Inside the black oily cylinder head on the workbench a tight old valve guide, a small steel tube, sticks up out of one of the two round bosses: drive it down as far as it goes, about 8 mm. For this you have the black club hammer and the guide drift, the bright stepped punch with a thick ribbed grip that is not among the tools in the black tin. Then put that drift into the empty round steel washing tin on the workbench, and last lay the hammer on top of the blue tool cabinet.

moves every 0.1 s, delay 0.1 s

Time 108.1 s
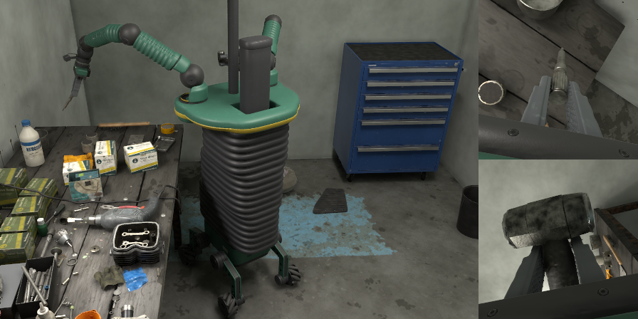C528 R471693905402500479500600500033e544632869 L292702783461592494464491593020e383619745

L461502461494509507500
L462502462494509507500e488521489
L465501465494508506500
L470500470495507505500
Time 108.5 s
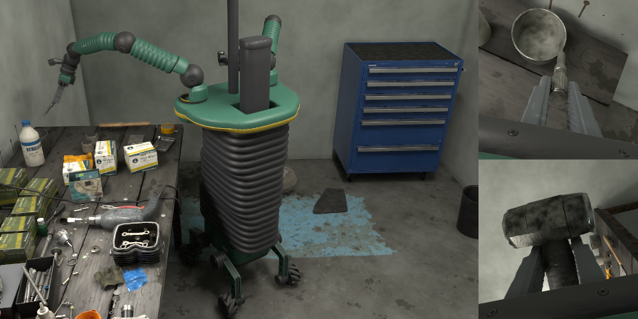C528 R471694905402500479500600500033e544633869 L276704767453588491477497597020e378627740

L479499479497505504500
L488499487498503503500
L496498494
L500497497
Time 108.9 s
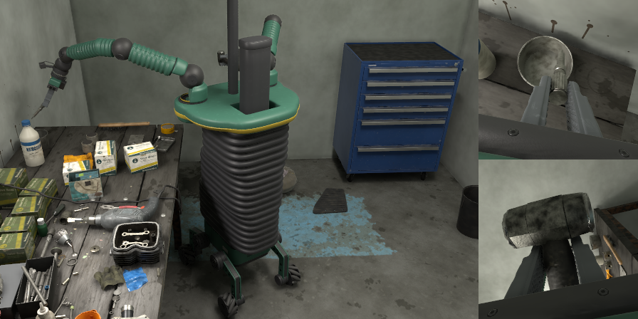C528 R471693905402500479500600500033e544633869 L270704761449586491482500598020e376631739

hold
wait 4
L503497500
L503497501
hold
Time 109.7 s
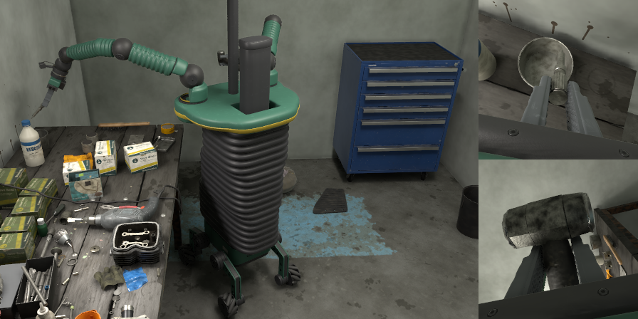C528 R471693905402500479500600500033e544633869 L270704762449586490482500598020e377630739

hold
hold
L497504494
L493511490
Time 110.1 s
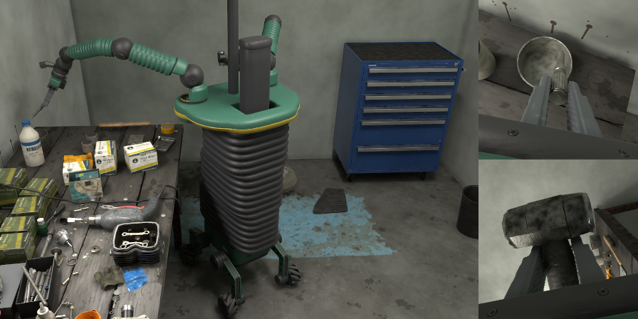C528 R471693905402500479500600500033e544633869 L270704762449586491482500598020e376631739

L486521484
L482529480
L484534482500501500500
L490535487
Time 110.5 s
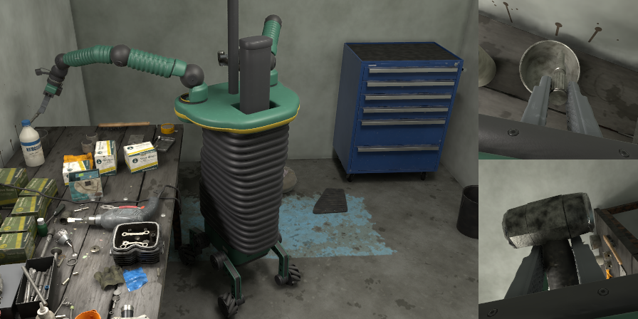C528 R471693905402500479500600500033e544633869 L264715756450586491482500598020e372644740

L496534493
L500533498
L501528500
L502523499
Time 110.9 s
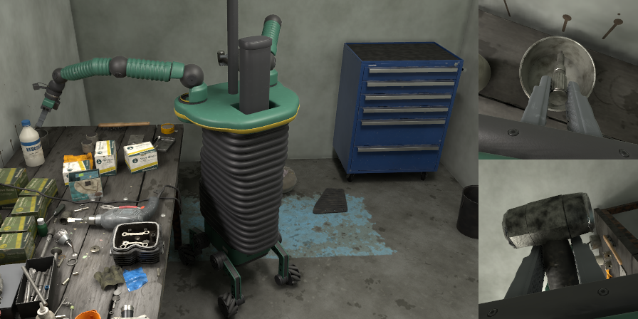C528 R471693905402501479500600500033e544633869 L261730754450586491483500598020e370654742

L502517498
L502513498
L502508499
L502504499
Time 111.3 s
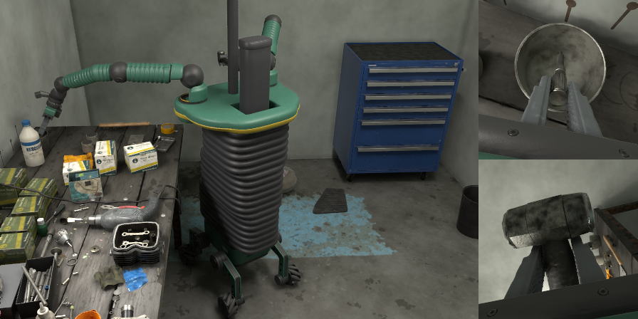C528 R471693905402500479500600500033e544633869 L261738754450586491483500598020e370658742

L502501499
hold
hold
L502498499500500500510
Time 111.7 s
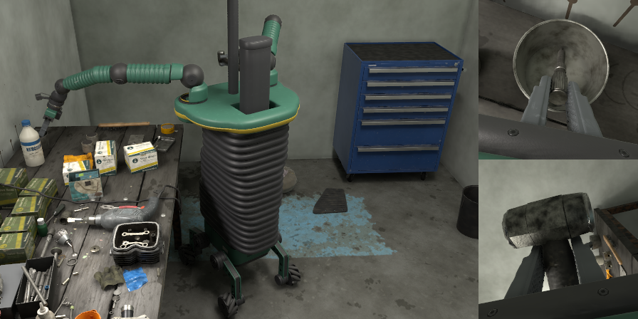C528 R471693905402500479500600500033e544633869 L261739754450586491483500598020e370659743

hold
hold
hold
hold
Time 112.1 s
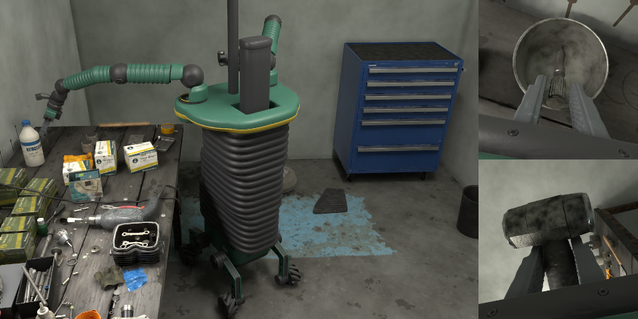C528 R471693905402500479500600500033e544633869 L261739754450586491483500598030e370659743

hold
L503493499
L505487499
L509477499
L514469500e505466487
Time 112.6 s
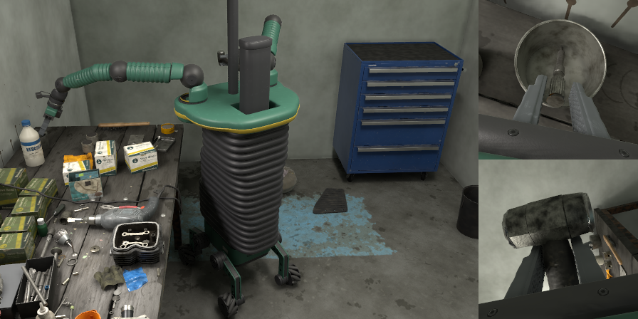C528 R471693905402500479500600500033e544633869 L263735754449586491483501598030e370653741

L520464502501500500500
L525463504
L532464505
L538466504
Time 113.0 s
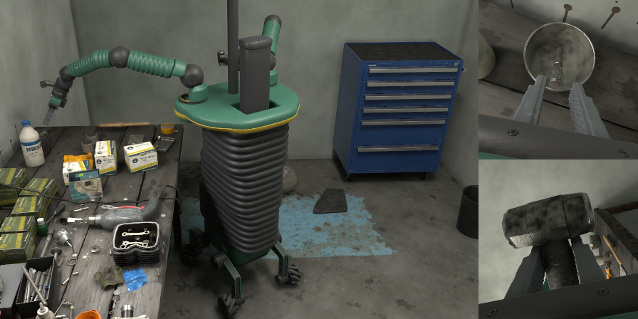C528 R471693905402500479500600500033e544633869 L272721756449585491483500599030e376633735

L543469502
L546471500501500498500
L549475497501500496500
L551479494501500494500e528467489
